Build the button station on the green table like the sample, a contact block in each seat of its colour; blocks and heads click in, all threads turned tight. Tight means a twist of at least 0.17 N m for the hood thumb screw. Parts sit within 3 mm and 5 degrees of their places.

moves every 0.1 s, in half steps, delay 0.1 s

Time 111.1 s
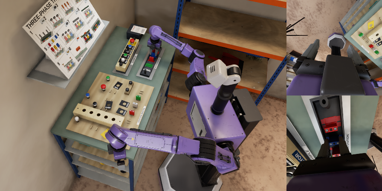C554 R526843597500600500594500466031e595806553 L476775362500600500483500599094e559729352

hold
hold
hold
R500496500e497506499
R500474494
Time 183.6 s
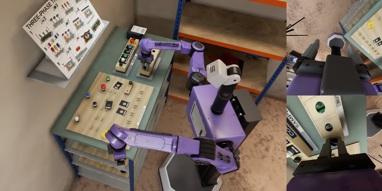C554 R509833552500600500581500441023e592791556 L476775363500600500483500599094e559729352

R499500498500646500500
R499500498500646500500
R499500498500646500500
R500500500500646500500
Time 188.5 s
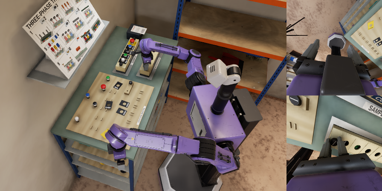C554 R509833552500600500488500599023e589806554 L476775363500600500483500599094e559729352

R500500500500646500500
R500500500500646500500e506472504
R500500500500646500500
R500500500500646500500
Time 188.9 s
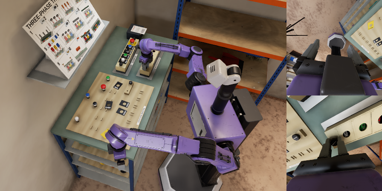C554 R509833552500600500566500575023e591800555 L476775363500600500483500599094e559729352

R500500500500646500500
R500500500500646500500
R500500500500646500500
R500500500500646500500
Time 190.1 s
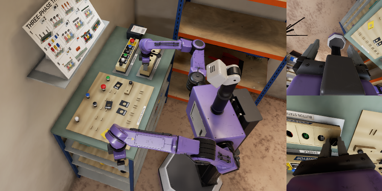C554 R509833552500600500488500401023e593787556 L476775363500600500483500599094e559729352

R501500497500646500500
R501500497500646500500
R501500497500646500500
R499500498500638500500
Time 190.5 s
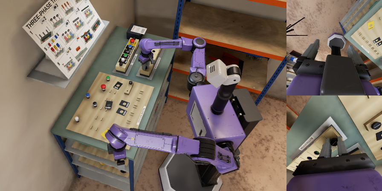C554 R509833552500600500417500444023e593782555 L476775363500600500483500599094e559729352

R499500498500600500500
R499500498500554500500
hold
hold
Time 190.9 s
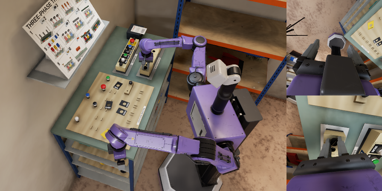C554 R509833552500600500400500504023e593778555 L476775363500600500483500599094e559729352

hold
hold
R499500498500452500510
R499500498500406500500
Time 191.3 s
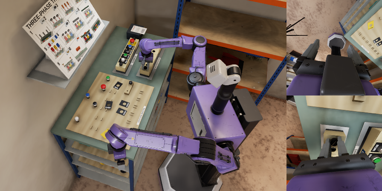C554 R509833552500600500400500505023e593778555 L476775363500600500483500599094e559729352

R500500500500368500500
R503498501500358500500
R503500501500356500500
R502500499500354500500
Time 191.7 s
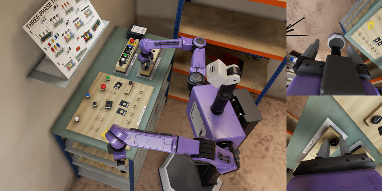C554 R509833552500600500422500438033e593782555 L476775363500600500483500599094e559729352

R500500500502354499500
R499500498502354499500e494532502 Le498500501
R500500500502354499500
R500500500500354500500
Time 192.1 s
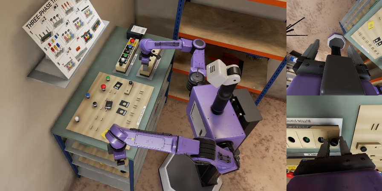C554 R509834552500600500495500400033e593786556 L476775363500600500483500599094e559729352

R500500500500354500500
R500500500500354500500
R500500500500354500500
R500498500500354500500
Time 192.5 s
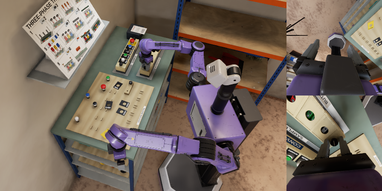C554 R509833552500600500572500430033e592791556 L476775363500600500483500599094e559729352

R500498500500354500500
R500500500500354500500
R500500500502354499500
R500500500500356500500e490530497
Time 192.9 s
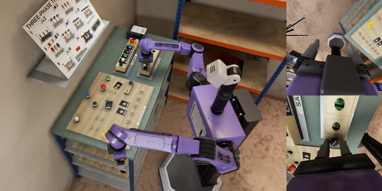C554 R509833552500600500600500508033e592795555 L476775363500600500483500599094e559729352

R499500498500356500500
R500500500500354500500
R500500500500354500500
R500500500500354500500
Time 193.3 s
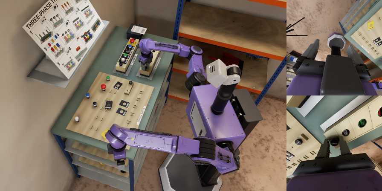C554 R509833552500600500560500580033e590800555 L476775363500600500483500599094e559729352

R502500499500354500500e491538493
R500500500500362500500
R499500498500402500500
R499500498500448500500
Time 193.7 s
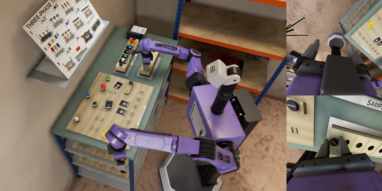C554 R509833552500600500482500598033e589806554 L476775363500600500483500599094e559729352

R500500500500482500500
hold
hold
hold
R500500500500548500482
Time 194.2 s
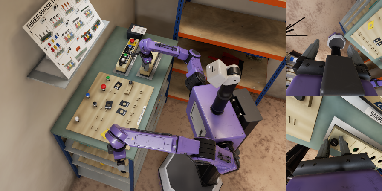C554 R509833552500600500468500595033e588807553 L476775363500600500483500599094e559729352

R502500499500594500500
R502500499500632500500
R502500499500644500500
R502500499500646500500
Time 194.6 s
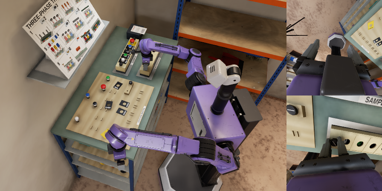C554 R509834552500600500508500600023e589804554 L476776363500600500483500599094e559729352

R502500499500646500490
R502500499500646500500e508472504
R502500499500648500500
R502500499500648500500
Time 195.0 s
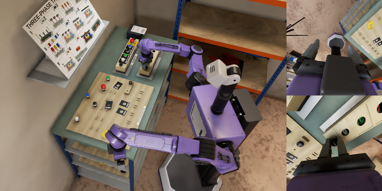C554 R509834552500600500580500560023e591798555 L476776363500600500483500599094e559729352

R501500497500648500500
R501500497500646500500
R501500497500646500500
R501500497500646500500e504482501
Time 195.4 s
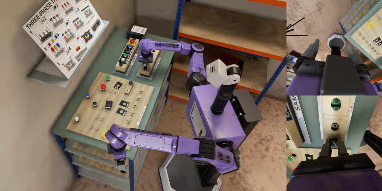C554 R509834552500600500598500478023e592793555 L476775363500600500483500599094e559729352

R499500498500646500500
R499500498500646500500
R499500498500646500500
R499500498500646500500
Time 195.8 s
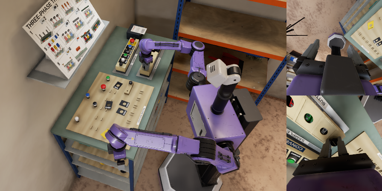C554 R509834552500600500548500412023e592790556 L476775363500600500483500599094e559729352

R500500500500646500500
R500500500500646500500
R500500500500646500500
R500500500500646500500
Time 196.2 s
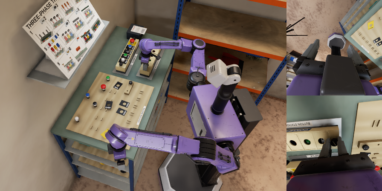C554 R509834552500600500466500406023e593785556 L476775363500600500483500599094e559729352

R500500500500646500500
R500500500500646500500
R500500500500638500500
R500500500500600500500
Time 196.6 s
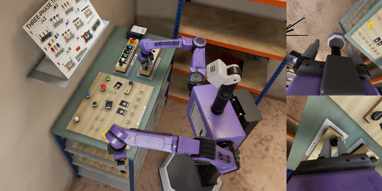C554 R509834552500600499407500463023e593781555 L476775363500600500483500599094e559729352

hold
hold
hold
hold
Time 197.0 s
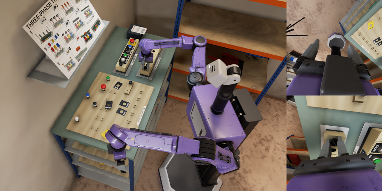C554 R509834552500600500400500506023e593778555 L476775363500600500483500599094e559729352

R500500500500454500510
R500500500500406500500
R500500500500368500500
R500500500502356499500
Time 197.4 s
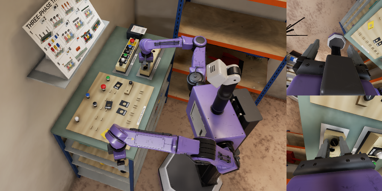C554 R509834552500600499401500485033e593779555 L476775363500600500483500599094e559729352

R500498500500352500500
R500498500500352500500
R502500499500352500500e494530502
R500500500500352500500
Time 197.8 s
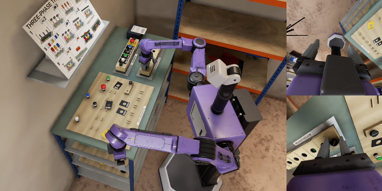C554 R509834552500600500446500416033e593784555 L476775363500600500483500599094e559729352

R500500500500352500500
R500498500500360500500
R500500500500400500500
hold
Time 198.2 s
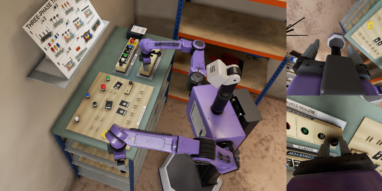C554 R509834552500600500527499404033e593788556 L476775363500600500483500599094e559729352

R500500500502482499500
hold
hold
R499500498500544500482
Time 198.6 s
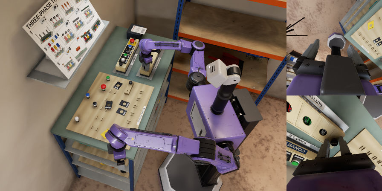C554 R509834552500600500549500413033e592789556 L476775363500600500483500599094e559729352

R499500498500588500500
R502500499500624500500
R502500499500634500500
R502500499500638500500
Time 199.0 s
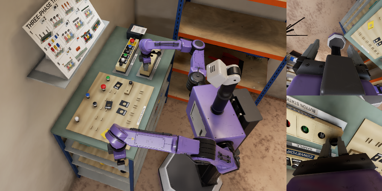C554 R509834552501600500512500401023e592787556 L476775363500600500483500599094e559729352

R502500499500638500500
R501500497500638500500
R500500500500486500500
hold
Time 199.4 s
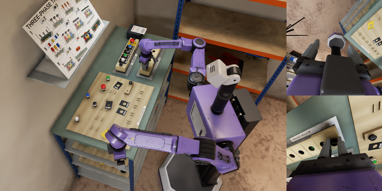C554 R509834552500600500438500421023e593783555 L476775363500600500483500599094e559729352

hold
hold
hold
R500500500500514500500
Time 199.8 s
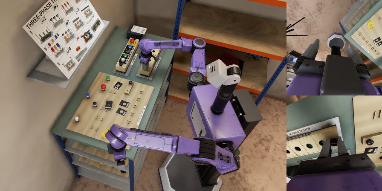C554 R509834552501600500459500409023e593784556 L476775363500600500483500599094e559729352

R500500500500532500500
R500500500500548500500
R500500500500550500500
R500500500500536500500
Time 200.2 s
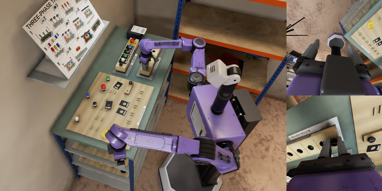C554 R509834552501600500448500415023e593783556 L476775363500600500483500599094e559729352

hold
hold
hold
hold
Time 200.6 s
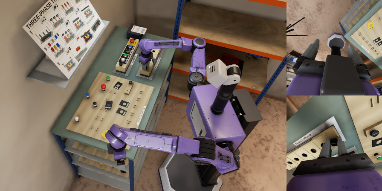C554 R509834552500600500436500423023e593783555 L476775363500600500483500599094e559729352

R500500500500504500517
hold
R500500500500502500500
hold
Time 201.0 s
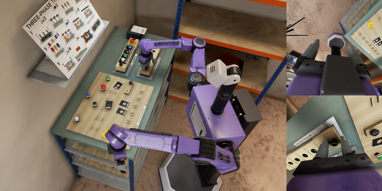C554 R509834552500600500435500424040e593783555 L476775363500600500483500599094e559729352

R499484498500498500500
R496460495500494500500
R479442477500478500500
R453438449500452500500
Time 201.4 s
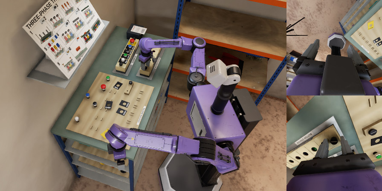C554 R509830552500600500436500423040e593782555 L476775363500600500483500599094e559729352

R424462422500424500500
R405500404500404500500
R401534399500400500500
R410556404501404502500
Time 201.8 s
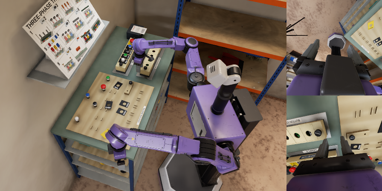C554 R497825539501600500475500403040e580783557 L476775363500600500483500599094e559729352

R427562424501422502500
R452562447501446502500
R472550469501470502500
R488532485499486503500
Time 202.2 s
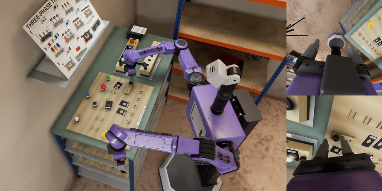C554 R485835527501600500517500402040e564786555 L476776363500600500483500599094e559729352

hold
hold
hold
R500500500
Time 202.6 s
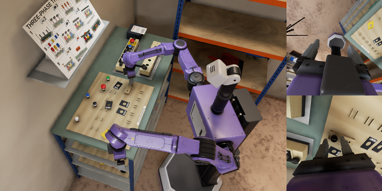C554 R484838526500600500521500402040e563787554 L476775363500600500483500599094e559729352

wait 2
R500514500
R502526499
R502530499
R502524499
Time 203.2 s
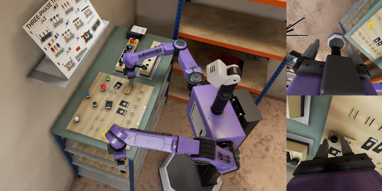C554 R484840526500600500521500402040e563787554 L476775363500600500483500599094e559729352

R502516499
hold
hold
R500500500
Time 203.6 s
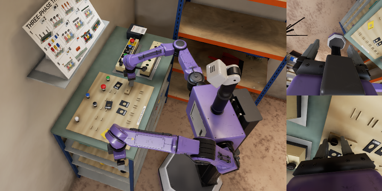C554 R484843526500600500521500402040e563787554 L476775363500600500483500599094e559729352

hold
hold
R500500500500500500472
hold
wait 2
